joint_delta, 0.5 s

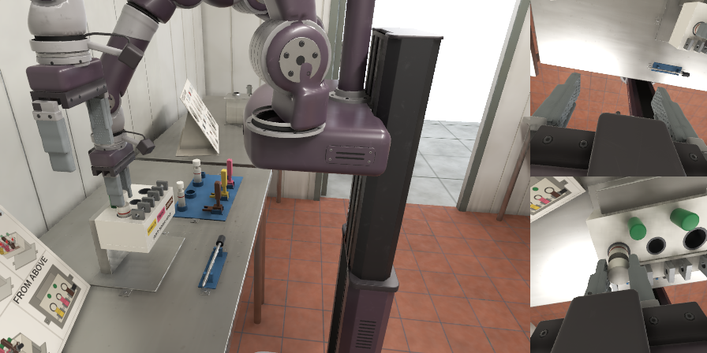R joints -38 53 22 72 0 34 38, 429 95 227, -1 -1 -100, 0 -100 1, 27. L joints 21 9 14 120 1 38 -22, 349 300 427, 0 -1 -100, 0 -100 1, 94. Torso joints 971. Base. Camera 30 756 624, 10 -89 -44, -99 -12 2

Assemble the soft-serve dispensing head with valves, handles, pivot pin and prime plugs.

R500535504478500480500473 L501501500499500500499500 B500500500
